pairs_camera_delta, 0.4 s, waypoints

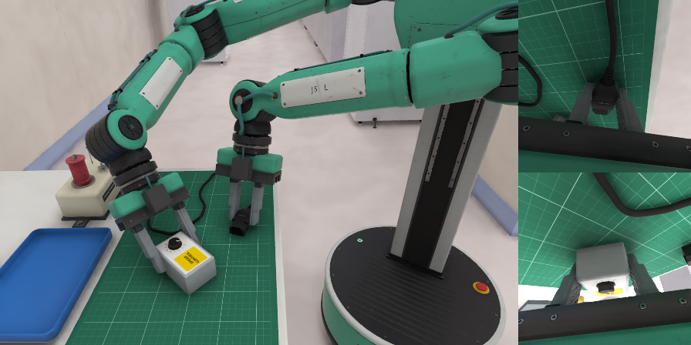R -133 131 547, 43 90 9, 70 -40 59, 56. L -28 81 629, -11 97 20, 93 17 -32, 30. Camera 418, -3 -85 -53

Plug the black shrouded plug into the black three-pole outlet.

R: position x=+0 y=+1 z=+1 rotation rx=+0.3 ry=+0.3 rz=+0.3 grip=-10 | L: position x=+0 y=-13 z=-10 rotation rx=+0.2 ry=+0.2 rz=-0.1 grip=-10
